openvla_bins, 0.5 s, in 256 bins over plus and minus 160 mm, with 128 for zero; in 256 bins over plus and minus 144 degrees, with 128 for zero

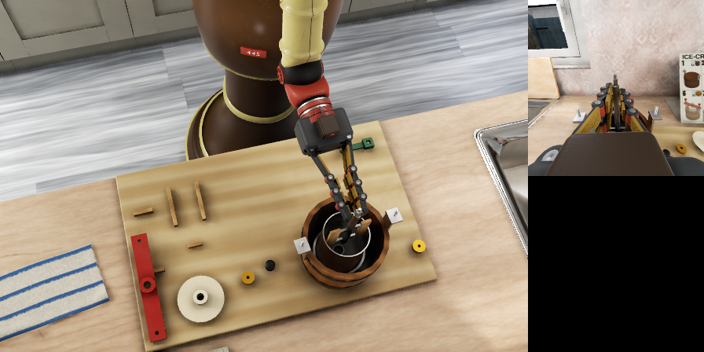R 154 57 1066, 31 92 -25, -95 28 -17, 12. Base. Camera 2141, 4 -41 -91

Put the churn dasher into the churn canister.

127 143 161 128 128 128 0 128 128 128
